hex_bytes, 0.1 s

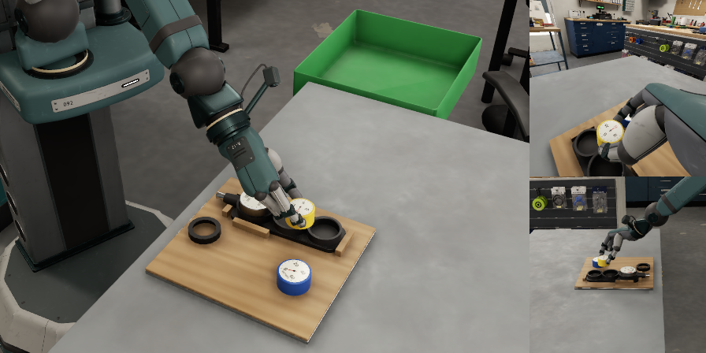R 49 647 731, 60 80 3, 5 0 -100, 24, tips 15 19 124, 15 71 126, 6 45 65. Camera 726, 0 63 78, 100 0 0

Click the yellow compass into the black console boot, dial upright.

85D7ED8688207F67DDE8D800800800800800800800800800
